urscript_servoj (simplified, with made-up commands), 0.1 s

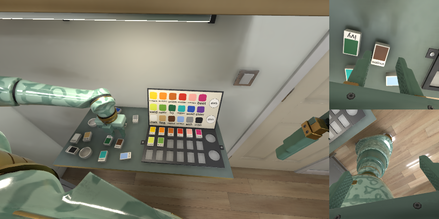R joints 108 50 -72 132 -111 131 -140, 294 -186 346, 0 0 -100, 0 -100 0, 110. L joints 101 79 -126 126 -128 78 -134, 314 360 70, 0 -1 -100, 31 -95 1, 41. Torso joints 427. Base. Head 24 46. Camera 112 33 565, 63 28 -72, 41 -91 0
right: servoj([1.8790, 0.8644, -1.2569, 2.3070, -1.9351, 2.2910, -2.4483])
right: rq_move(0)
left: servoj([1.7622, 1.3871, -2.1965, 2.2066, -2.2423, 1.3587, -2.3422])
left: rq_move(160)
set_torso([0.427])
set_base([0.000, 0.000, 0.0000])
set_head([0.4189, 0.8025])

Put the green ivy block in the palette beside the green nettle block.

right: servoj([1.8791, 0.8638, -1.2592, 2.3057, -1.9371, 2.2913, -2.4498])
left: servoj([1.7552, 1.5236, -2.2114, 2.1662, -2.2522, 1.3499, -2.5135])
set_base([0.000, 0.000, -0.0003])
set_head([0.4167, 0.8017])
